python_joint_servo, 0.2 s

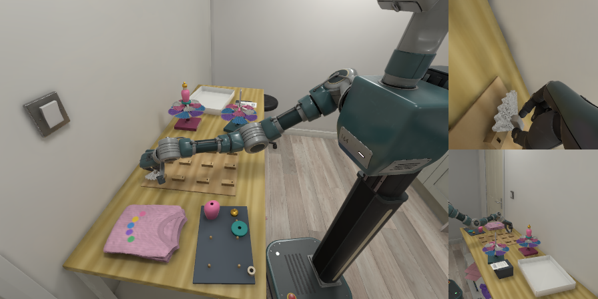R joints 49 9 -25 51 -16 -69 18, 737 -243 34, -6 -50 -87, 99 -15 2, 9, tips 15 30 124, 16 64 126, 6 44 74, -10 40 66, -22 39 60. Torso joints 706. Base. Camera 526 435 634, -10 -79 -60, -99 11 2
arm.servo_j([0.858, 0.150, -0.435, 0.890, -0.280, -1.210, 0.313])
arm.gripper.move(0.009)
arm.move_thumb(0.015, 0.030, 0.124)
arm.move_index(0.016, 0.064, 0.126)
arm.move_middle(0.006, 0.044, 0.074)
arm.move_ring(-0.010, 0.040, 0.066)
arm.move_little(-0.022, 0.039, 0.060)
torso.move(0.706)
base.move(0.000, 0.000, 0.000)

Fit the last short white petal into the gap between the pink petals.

arm.servo_j([0.859, 0.149, -0.435, 0.886, -0.280, -1.207, 0.314])
arm.gripper.move(0.002)
arm.move_thumb(0.015, 0.034, 0.124)
arm.move_index(0.016, 0.059, 0.126)
arm.move_middle(0.006, 0.043, 0.074)
arm.move_little(-0.021, 0.039, 0.060)
